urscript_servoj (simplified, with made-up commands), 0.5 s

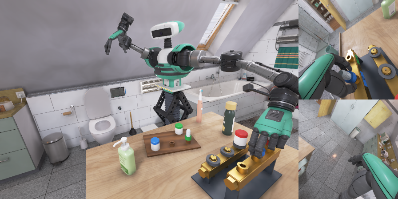R joints 121 18 -78 92 -96 100 -108, 429 31 1396, 0 0 -100, 100 0 0, 96, tips 15 -12 123, 21 106 124, 4 106 125, -13 107 122, -28 104 102. L joints 96 105 -104 47 127 -59 -59, 223 805 1074, 1 0 -100, -98 -17 -1, 34, tips 16 -22 125, 24 -71 125, 6 -71 126, -10 -41 57, -22 -41 52. Torso joints 397. Base. Camera 678 972 1393, -41 -85 -34, -89 46 -7
right: servoj([2.1107, 0.3114, -1.3578, 1.5985, -1.6780, 1.7503, -1.8777])
right: rq_move(0)
right: set_thumb([0.015, -0.012, 0.123])
right: set_index([0.021, 0.106, 0.124])
right: set_middle([0.004, 0.106, 0.125])
right: set_ring([-0.013, 0.107, 0.122])
right: set_little([-0.028, 0.104, 0.102])
left: servoj([1.6670, 1.8294, -1.8221, 0.8255, 2.2244, -1.0290, -1.0262])
left: rq_move(164)
left: set_thumb([0.016, -0.022, 0.125])
left: set_index([0.024, -0.071, 0.125])
left: set_middle([0.006, -0.071, 0.126])
left: set_ring([-0.010, -0.041, 0.057])
left: set_little([-0.022, -0.041, 0.052])
set_torso([0.397])
set_base([0.000, 0.000, 0.0000])

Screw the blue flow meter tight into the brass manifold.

right: servoj([2.1109, 0.3107, -1.3578, 1.5958, -1.6780, 1.7502, -1.8797])
left: servoj([1.4504, 1.9704, -1.6860, 1.1827, 1.8527, -0.7340, -0.2312])
left: rq_move(161)
left: set_thumb([0.016, -0.021, 0.125])
left: set_index([0.024, -0.072, 0.125])
left: set_middle([0.006, -0.072, 0.126])
left: set_ring([-0.010, -0.040, 0.064])
left: set_little([-0.021, -0.039, 0.059])
set_base([0.000, 0.000, -0.0001])
